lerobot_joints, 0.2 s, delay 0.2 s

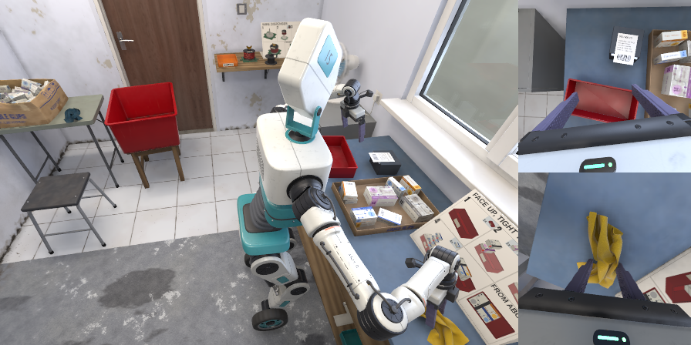R joints 55 76 -66 106 -120 83 -89, 443 -490 31, 17 -30 -94, 87 50 0, 56. L joints 65 59 -40 118 -107 112 56, 462 321 209, 31 6 -95, 19 -98 0, 128. Torso joints 335. Base. Camera -185 -707 955, 12 72 -68, 99 -15 1
{"right_j1.pos": 55.5, "right_j2.pos": 76.3, "right_j3.pos": -66.0, "right_j4.pos": 106.0, "right_j5.pos": -120.3, "right_j6.pos": 83.0, "right_j7.pos": -88.7, "right_grip.pos": 44, "left_j1.pos": 64.5, "left_j2.pos": 58.6, "left_j3.pos": -39.5, "left_j4.pos": 117.6, "left_j5.pos": -107.1, "left_j6.pos": 111.7, "left_j7.pos": 56.4, "left_grip.pos": 100, "t1.pos": 335.0, "forward.pos": 0.0, "left.pos": 0.0, "turn_left.pos": 0.0}

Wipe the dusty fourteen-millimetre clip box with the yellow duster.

{"right_j1.pos": 55.5, "right_j2.pos": 76.3, "right_j3.pos": -66.0, "right_j4.pos": 106.0, "right_j5.pos": -120.3, "right_j6.pos": 83.0, "right_j7.pos": -88.7, "right_grip.pos": 16, "left_j1.pos": 64.5, "left_j2.pos": 58.6, "left_j3.pos": -39.5, "left_j4.pos": 117.6, "left_j5.pos": -107.1, "left_j6.pos": 111.7, "left_j7.pos": 56.4, "left_grip.pos": 100, "t1.pos": 335.0, "forward.pos": 0.0, "left.pos": 0.0, "turn_left.pos": 0.0}
